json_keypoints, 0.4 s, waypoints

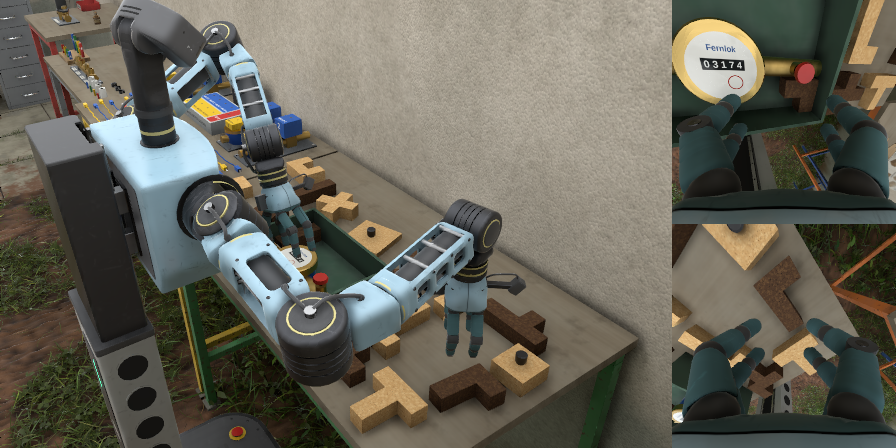R 359 -478 947, -1 0 -100, -64 -77 1, 46, tips 19 -31 131, 19 31 131, -19 31 131, -19 -31 131. L 262 -68 946, 0 -35 -94, 8 -93 35, 89, tips 19 52 131, 19 -53 131, -19 -52 131, -19 52 131. Base. Camera -222 -1021 1660, 45 72 -53, 84 -55 -3
{"right": {"points": [359.7, -477.8, 1066.5, 380.2, -452.7, 946.3, 337.9, -503.6, 946.7], "thumb": [18.6, -31.1, 131.5], "index": [18.6, 31.3, 131.0], "middle": [-18.6, 31.2, 131.1], "ring": [-18.6, -31.2, 131.3]}, "left": {"points": [261.2, -25.9, 1058.8, 266.2, -118.9, 965.6, 257.0, -17.5, 927.4], "thumb": [18.6, 52.1, 131.5], "index": [18.6, -52.9, 131.4], "middle": [-18.6, -52.2, 131.3], "ring": [-18.6, 52.1, 131.4]}, "base": [0.0, 0.0, 0.000]}

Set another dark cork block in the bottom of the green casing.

{"right": {"points": [359.0, -478.7, 1042.9, 391.7, -480.9, 922.8, 325.4, -476.7, 923.0], "thumb": [18.6, -31.3, 131.5], "index": [18.6, 31.4, 131.6], "middle": [-18.6, 31.2, 131.6], "ring": [-18.6, -31.9, 131.5]}, "left": {"points": [302.3, 81.9, 1069.0, 311.0, 17.4, 960.1, 293.4, 95.6, 943.2], "thumb": [18.6, 37.3, 131.8], "index": [18.6, -30.6, 131.2], "middle": [-18.6, -30.1, 131.2], "ring": [-18.6, 29.9, 131.2]}, "base": [-0.2, -0.1, 0.000]}
